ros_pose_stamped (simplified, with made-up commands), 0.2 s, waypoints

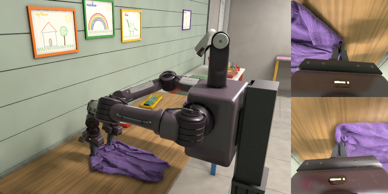R 650 -52 812, 18 12 -98, -98 -1 -18, 5. L 657 72 812, 17 -12 -98, 98 0 17, 7. Base. Camera -163 885 1486, 49 -81 -31, -85 -52 0
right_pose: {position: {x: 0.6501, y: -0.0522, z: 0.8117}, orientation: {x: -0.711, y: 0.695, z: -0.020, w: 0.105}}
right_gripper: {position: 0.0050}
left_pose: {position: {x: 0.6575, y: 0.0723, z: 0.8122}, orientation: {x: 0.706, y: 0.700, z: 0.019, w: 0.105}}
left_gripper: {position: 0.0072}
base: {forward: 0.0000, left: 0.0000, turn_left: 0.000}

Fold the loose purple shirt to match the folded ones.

right_pose: {position: {x: 0.6507, y: -0.0519, z: 0.8101}, orientation: {x: -0.710, y: 0.696, z: -0.021, w: 0.106}}
right_gripper: {position: 0.0000}
left_pose: {position: {x: 0.6585, y: 0.0727, z: 0.8110}, orientation: {x: 0.706, y: 0.700, z: 0.020, w: 0.105}}
left_gripper: {position: 0.0064}
